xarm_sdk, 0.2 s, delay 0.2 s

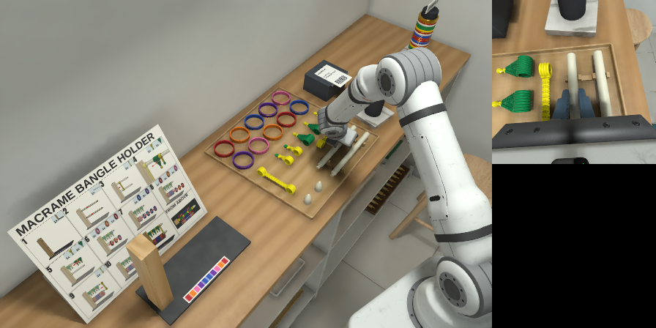R 632 -246 24, 17 -55 -82, -95 -30 0, 15. Base. Camera 15 547 1015, 54 -36 -76, -56 -83 0
arm.set_servo_cartesian([631.7, -246.0, 23.9, -179.9, -35.0, -72.5])
arm.set_gripper_position(118)
base.move(0.0, 0.0, 0.0)

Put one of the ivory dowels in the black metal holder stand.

arm.set_servo_cartesian([631.3, -245.6, 45.1, -179.9, -35.0, -72.6])
arm.set_gripper_position(0)
